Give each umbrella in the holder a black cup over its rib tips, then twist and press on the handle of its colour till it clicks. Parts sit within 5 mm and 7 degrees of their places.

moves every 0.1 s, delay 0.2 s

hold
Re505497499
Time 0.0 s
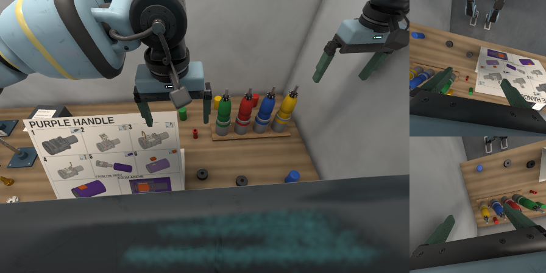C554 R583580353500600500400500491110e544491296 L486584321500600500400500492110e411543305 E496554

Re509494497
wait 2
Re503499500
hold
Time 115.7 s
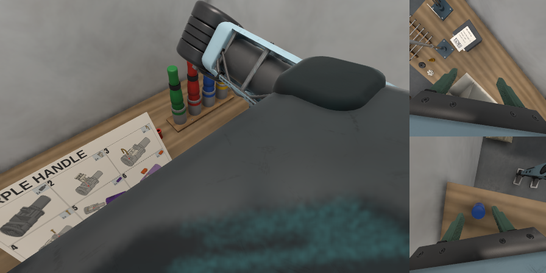C554 R553649379519598492458500409062e502548337 L358587299480598505527500596090e378536219 E460554

R500521501e501523497
R500516500
R500511499500499500500
hold
hold
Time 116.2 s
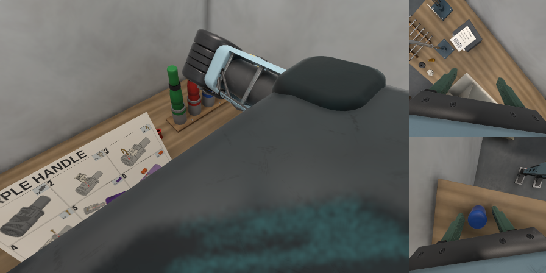C554 R553660379519598492458500409062e503559337 L358587299480598505527500596090e378536219 E460554

R500500500
R500500500500500500460
R500500500500500500460
R500500500500500500460
R500500500500500500460
R500500500500500500490
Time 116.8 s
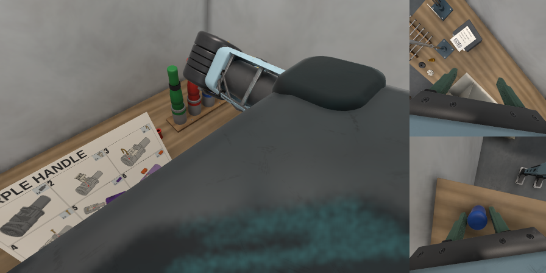C554 R553661379519598492459500409043e504559337 L358587299480598505527500596090e378536219 E460554

R500500500500500500490
R500495500500500500490
R500486499
R497472498500498500500
R494459494500495500500
R490451492500491500500e481460488
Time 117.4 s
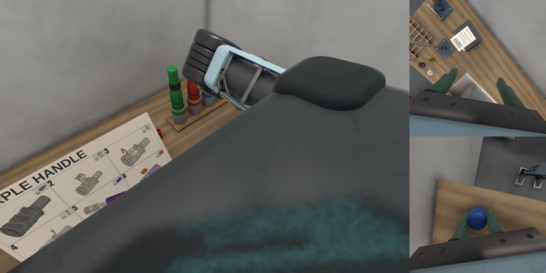C554 R553658379519598492459500409034e503557337 L358587299480598505527500596090e378536219 E460554

R487448491499488500500e480458484
R482448494499486500500e480461480
R477450499499485500500e481465477
R472453508500485499500e484472477
R467460516500485499500e487480481
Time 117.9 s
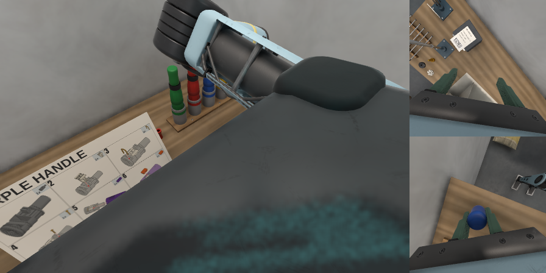C554 R547633375520598495476500403034e493538329 L358587299480598505527500596090e378536219 E460554

R463466524499485500500e492487487
R461473530499486500500e496494494
R460475534500486500500e500497498
R460480534500487500500e502501503
R459479535501487501500e505501507
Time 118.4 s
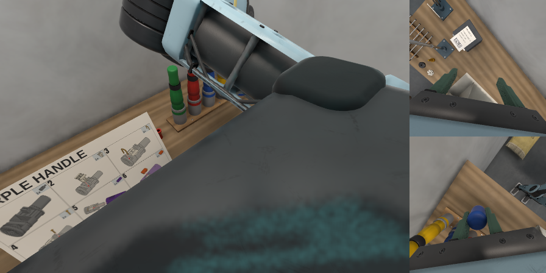C554 R529612385521598501503500400034e487527321 L358587299480598505527500596090e378536219 E460554

R459481534500487501500e508504511
R460479534500487501500e512504514
R462481533500488500500e516506517
R467484528501489500500
R475488521501492501500
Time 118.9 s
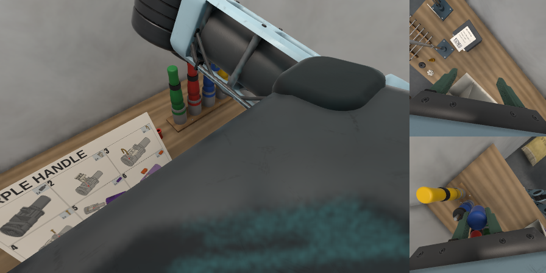C554 R507600403520598505528500404034e491529325 L358587299480598505527500596090e378536219 E460554

R485493513500495501500
hold
R499500501
hold
hold
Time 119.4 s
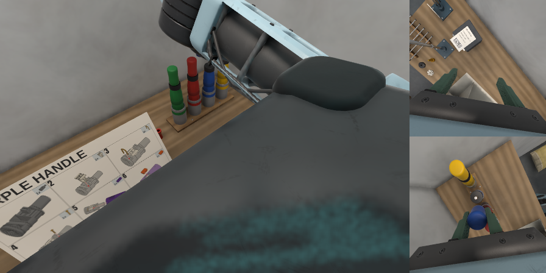C554 R496595412519598508540500408034e497532332 L358587299480598505527500596090e378536219 E460554

hold
hold
hold
R507502503
R514505507
R518508508
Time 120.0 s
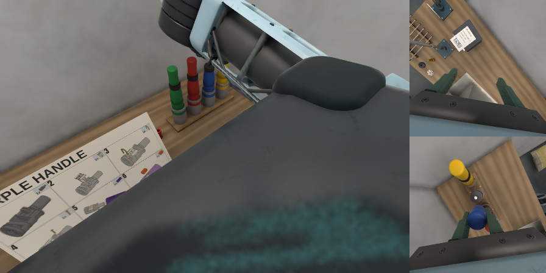C554 R496595412519598508540500408034e497532332 L358587299480598505527500596090e378536219 E460554

R517510507
R511510505501500500500
R505510502
R501509500
R500509500
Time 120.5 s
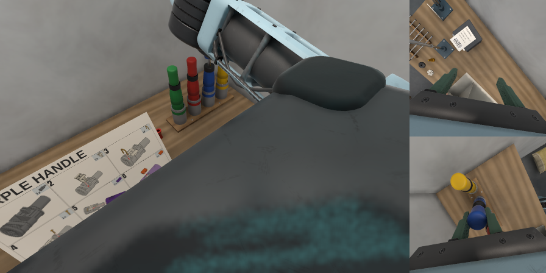C554 R503600416519598509540500408034e500535335 L358587299480598505527500596090e378536219 E460554

R500506500
hold
hold
hold
R500494500
R500490500500499500500
